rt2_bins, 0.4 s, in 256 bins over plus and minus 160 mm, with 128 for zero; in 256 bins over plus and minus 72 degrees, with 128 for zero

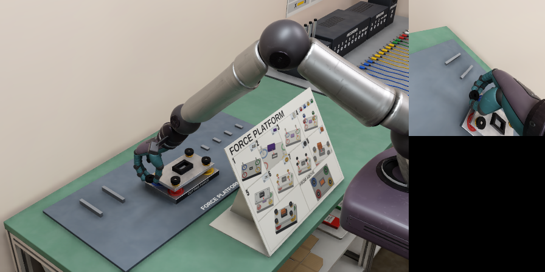R 665 206 97, -2 -1 -100, 99 14 -2, 20, tips 15 27 124, 24 62 126, 6 62 125, -10 42 56, -22 42 51. Base. Camera -165 1019 951, 53 -66 -53, -78 -62 1

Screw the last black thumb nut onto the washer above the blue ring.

0 152 85 130 128 126 179 240 128 128 128 128 128 128 128 128 128 128 128 128 128 128 128 128 128 128
